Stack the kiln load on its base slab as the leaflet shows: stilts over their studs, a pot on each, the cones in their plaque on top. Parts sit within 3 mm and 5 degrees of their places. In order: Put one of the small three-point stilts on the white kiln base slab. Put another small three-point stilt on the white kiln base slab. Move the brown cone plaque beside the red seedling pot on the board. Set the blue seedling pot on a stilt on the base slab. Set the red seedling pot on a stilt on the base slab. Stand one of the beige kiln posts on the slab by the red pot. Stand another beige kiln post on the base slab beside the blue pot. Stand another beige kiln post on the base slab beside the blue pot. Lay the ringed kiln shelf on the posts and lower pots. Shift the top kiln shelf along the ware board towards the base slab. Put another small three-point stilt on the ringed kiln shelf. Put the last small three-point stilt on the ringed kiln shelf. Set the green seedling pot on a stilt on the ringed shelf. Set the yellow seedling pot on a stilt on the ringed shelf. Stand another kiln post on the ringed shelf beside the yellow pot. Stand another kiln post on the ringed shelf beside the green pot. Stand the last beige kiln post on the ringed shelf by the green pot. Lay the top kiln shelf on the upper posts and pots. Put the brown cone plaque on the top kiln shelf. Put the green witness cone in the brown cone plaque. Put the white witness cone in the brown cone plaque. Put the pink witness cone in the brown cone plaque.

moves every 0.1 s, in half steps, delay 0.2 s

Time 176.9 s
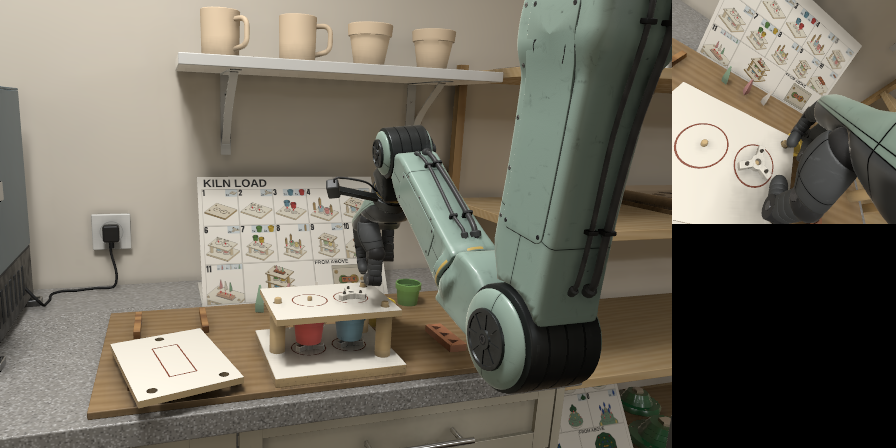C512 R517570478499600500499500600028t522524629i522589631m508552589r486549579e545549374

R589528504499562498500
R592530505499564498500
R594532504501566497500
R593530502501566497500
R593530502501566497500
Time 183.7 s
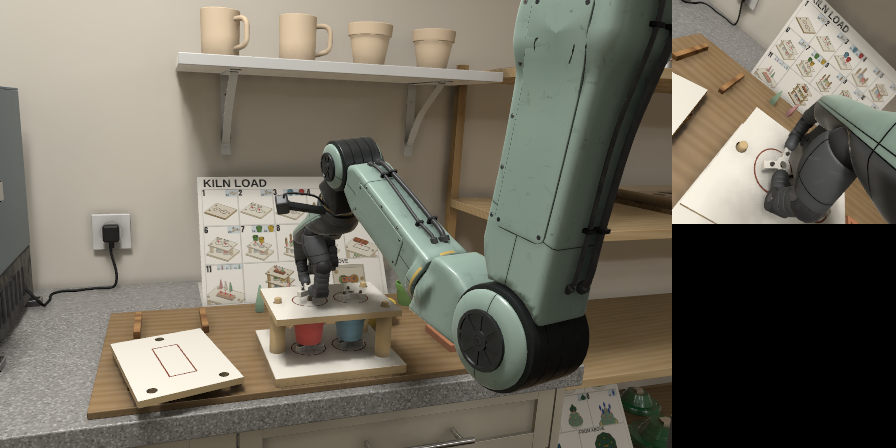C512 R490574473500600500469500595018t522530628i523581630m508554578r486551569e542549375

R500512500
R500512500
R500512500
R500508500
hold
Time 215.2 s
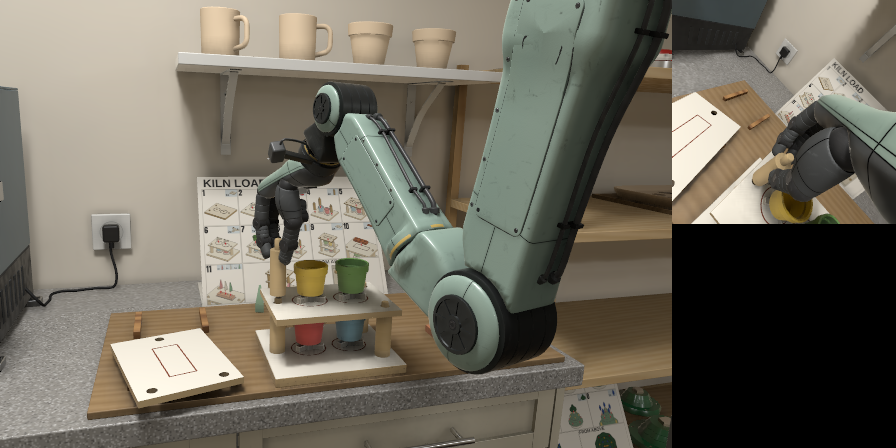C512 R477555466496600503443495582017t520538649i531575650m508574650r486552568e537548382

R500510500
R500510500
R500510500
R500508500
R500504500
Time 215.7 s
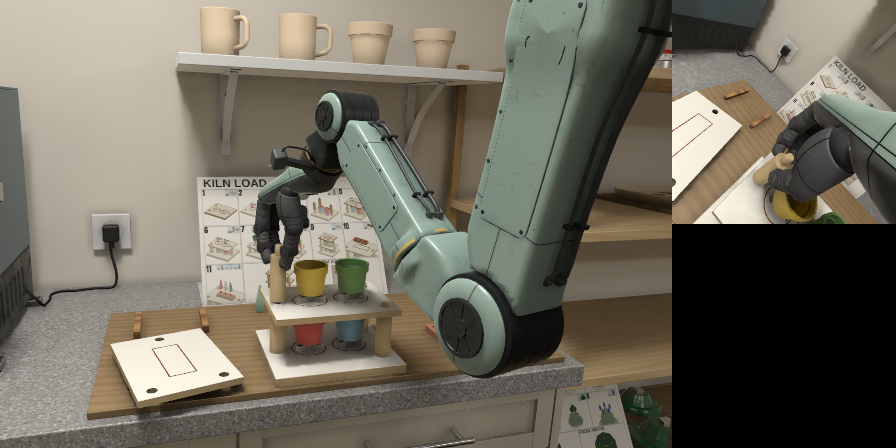C512 R477558466495600503443495582017t520538649i531575650m508574650r486552568e539548380

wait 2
R500500500t501507498i499496499m500497499
Rt500500501i500499500m500499500
Rt500499500i500501500m500501500
hold
Rt500500499i500501500m500502500
Rt500499500i500501500
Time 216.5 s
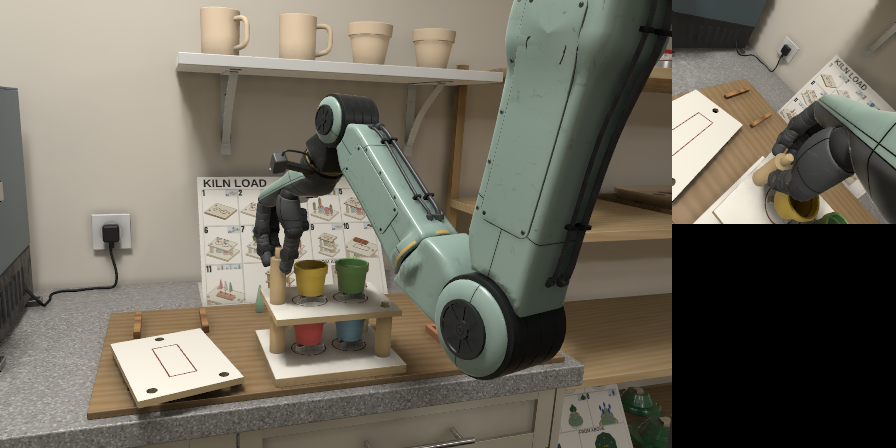C512 R477558466495600503443495582020t520536649i531576650m508575650r486552568e539548380

Rt500495500i500505500m500505500r500500501
Rt500493500i499508500m500507500r500498505
Ri500505500m500505500r500497508
Rt500497500r500497508
Rr500499506
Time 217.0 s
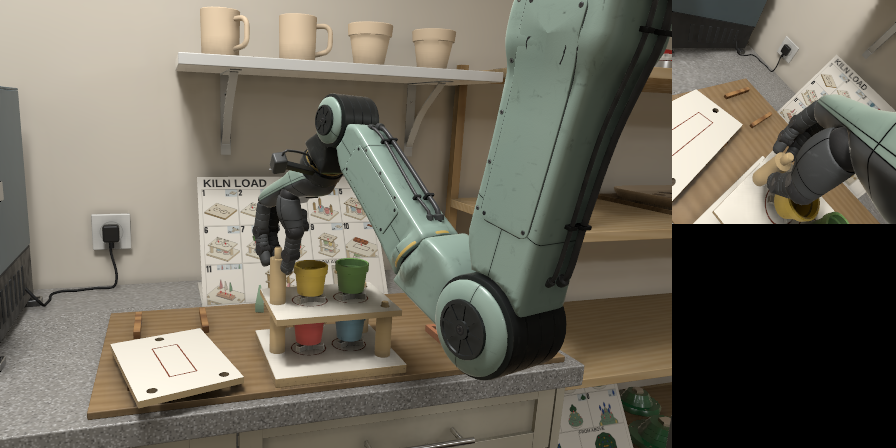C512 R477558466495600503443495582032t520531649i531582650m508582650r486550571e539548380

Rr500500504
hold
hold
R503482501499502498500r500500501
R507462505
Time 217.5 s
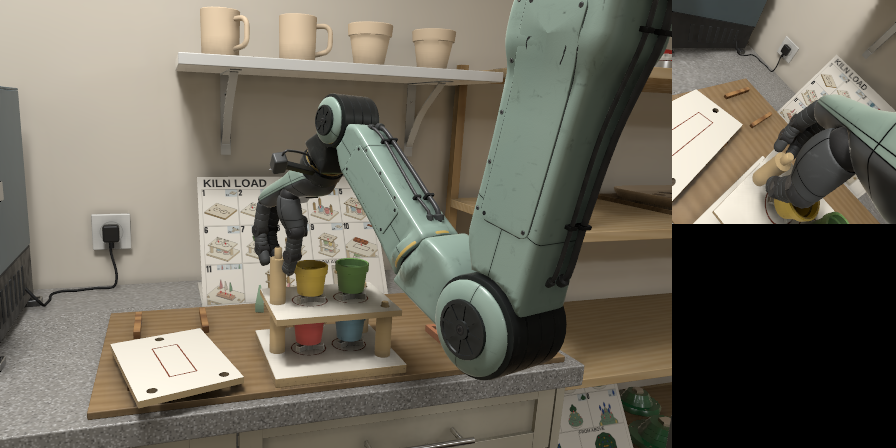C512 R477558466495600503443495582035t519529649i531583650m508583650r486548579e539548380

R522456518500506500500
R540460531500510500500t500501500i500499500
R555478542499514498500
R565500548499516498500
R573512555500518500500
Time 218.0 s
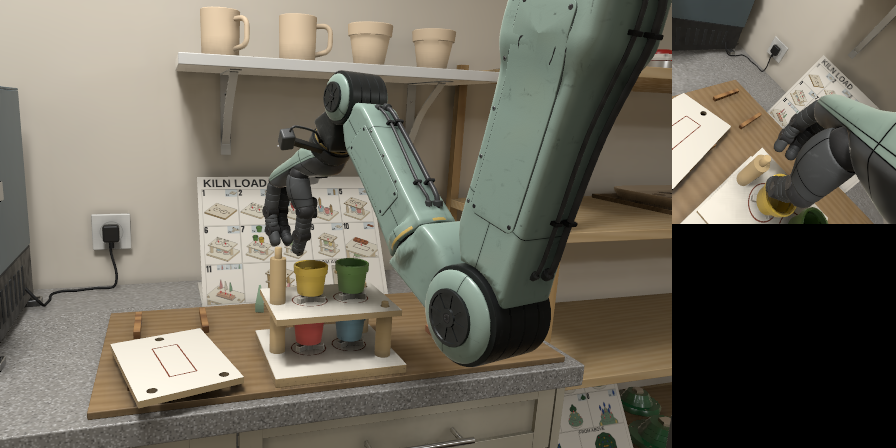C512 R483549471496600503448495585034t520530649i531583650m508583650r486548580e537547387

R576514558500520500500
R579514559499520498500
R580516560501520497500
R580516560501520497500
R580516560501520497500
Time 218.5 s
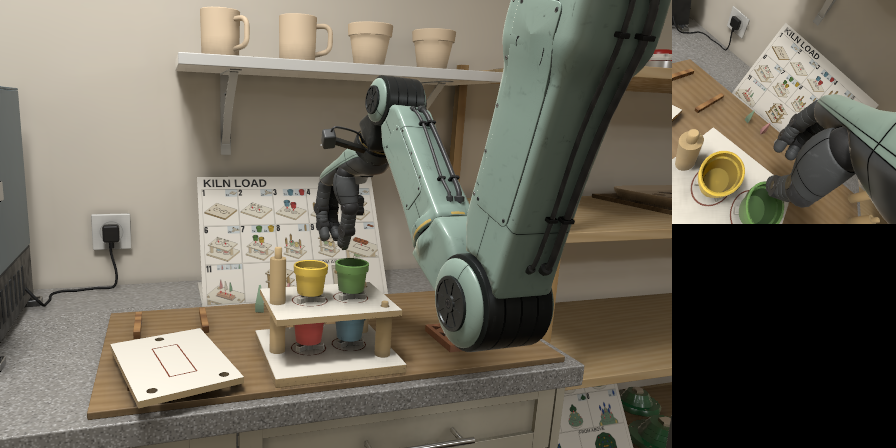C512 R504552487496600502464496593033t520530649i531582650m508583650r486548580e541546392

R577514560501520497500
R577514560501520497500
R580514560502520499500
R580516560502520499500
R579516559501522497500
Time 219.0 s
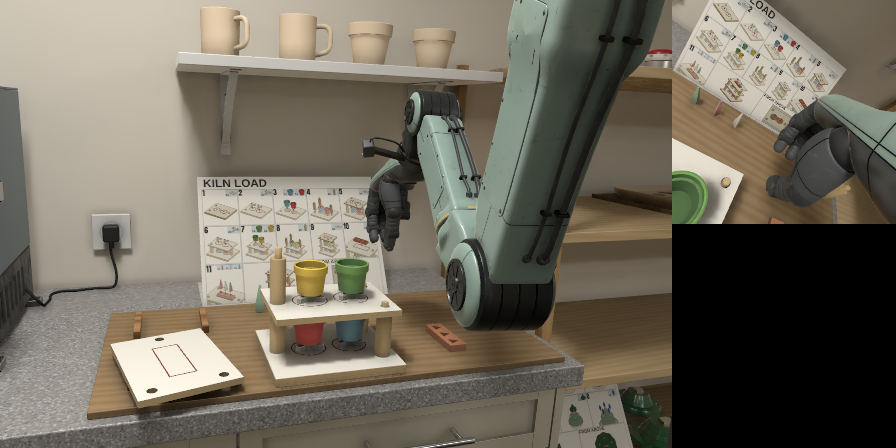C512 R527557503498600502482497598033t520530649i531582650m508583650r486548580e545543400

R577514560501522497500
R577514560502520499500
R580514560504520498500
R580514560503520496500
R577514560501520497500
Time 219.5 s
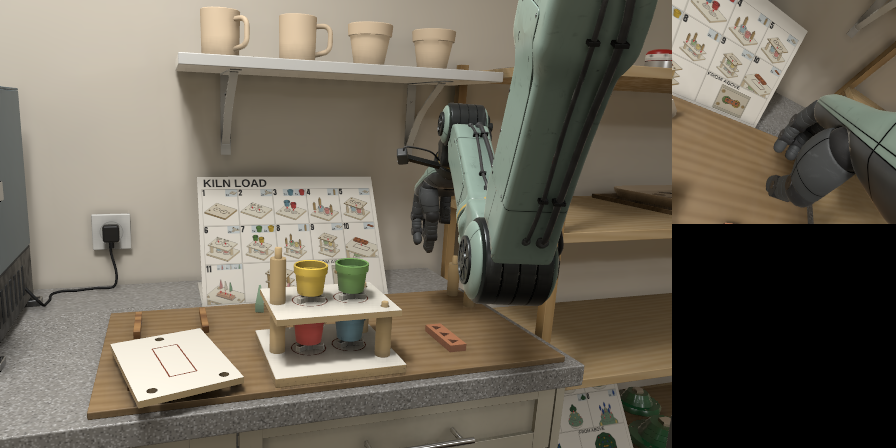C512 R549561520498600502502498600033t520530649i531582650m508583650r486548580e551539411

R574514557502520499500
R570516554504518498500
R558524544504514498500
R542530535501512497500
R526534520501508497500
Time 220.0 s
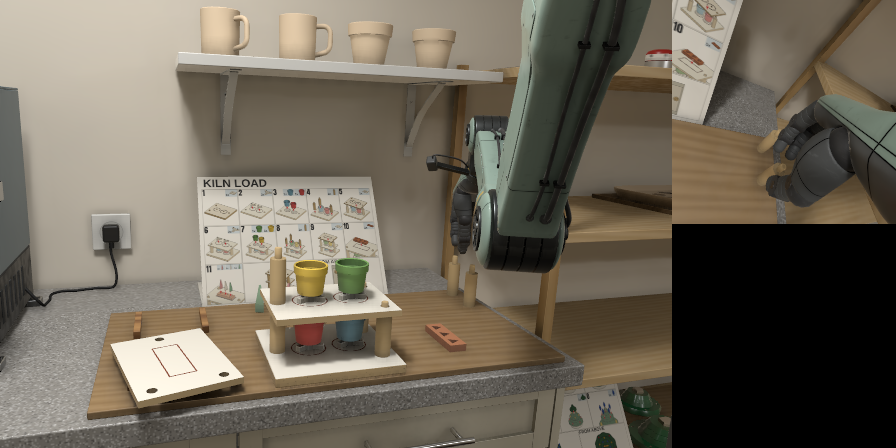C512 R570565536500600503519497598033t520530649i531582650m508583650r486548580e557532423

R509532509
R501522502
hold
R497500499
hold
